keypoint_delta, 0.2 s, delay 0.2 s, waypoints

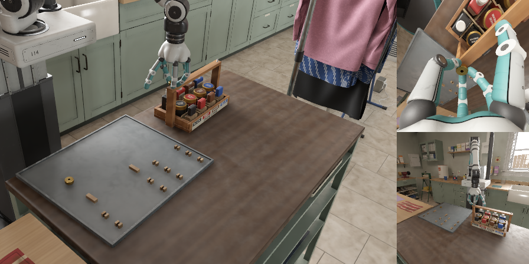R -32 621 1187, 0 100 -1, 69 -1 -72, 19, tips 0 -18 146, 89 -29 145, 10 13 146, -12 15 146, -89 -29 145. Base. Camera 1683, 5 57 82, 100 -9 0

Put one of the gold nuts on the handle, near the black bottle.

R500500499502500500495501506t500499500i500500500m501500500r500500500l500500500 B500500500
